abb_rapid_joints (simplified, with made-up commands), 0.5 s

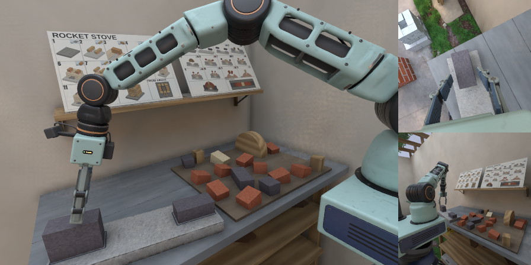R joints -31 53 30 71 -21 45 -19, 464 538 930, 7 30 -95, 98 -20 1, 71. Torso joints 367. Base. Camera -68 524 1222, 81 -51 -27, -54 -84 -5
MoveAbsJ [-30.5,53.5,30.4,71.2,-21.3,44.9,-18.7], v10, fine, tool0;
g_MoveTo 71.3;
Set_torso [367.0];
Set_base [0.0,0.0,0.0];

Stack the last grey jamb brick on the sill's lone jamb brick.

MoveAbsJ [-24.4,39.0,24.7,91.1,-17.5,40.6,-5.4], v300, fine, tool0;
Set_base [-0.3,0.1,0.0];
